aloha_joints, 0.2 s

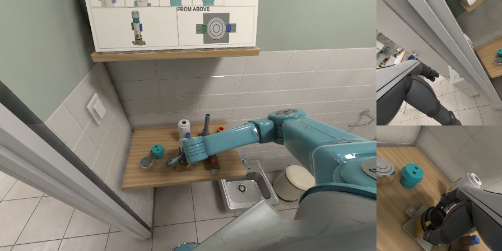R joints 59 45 -88 118 20 -83 96, 439 -185 57, -1 2 -100, 96 -27 -1, 53, tips 17 12 124, 21 80 125, 4 81 125. L joints 133 72 -60 131 111 -113 63, 284 293 509, 0 0 -100, -100 0 0, 96, tips 15 12 123, 21 -106 124, 4 -106 125. Torso joints 346. Base. Head -28 45. Camera 127 -38 605, 62 -33 -71, -47 -88 0
[2.314, 1.261, -1.040, 2.283, 1.937, -1.965, 1.094, 1.00, 0.015, 0.012, 0.123, 0.021, -0.106, 0.124, 0.004, -0.106, 0.125, 1.036, 0.784, -1.536, 2.066, 0.341, -1.457, 1.684, 0.56, 0.017, 0.012, 0.124, 0.021, 0.080, 0.125, 0.004, 0.081, 0.125, 0.346, 0.000, 0.000, 0.000, -0.494, 0.790]

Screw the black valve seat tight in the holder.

[2.315, 1.258, -1.040, 2.283, 1.938, -1.966, 1.098, 1.00, 0.015, 0.012, 0.123, 0.021, -0.106, 0.124, 0.004, -0.106, 0.125, 0.993, 0.648, -1.461, 1.982, 0.370, -1.761, 1.946, 0.40, 0.015, 0.026, 0.123, 0.020, 0.072, 0.124, 0.004, 0.076, 0.124, 0.346, 0.000, 0.000, 0.000, -0.493, 0.788]
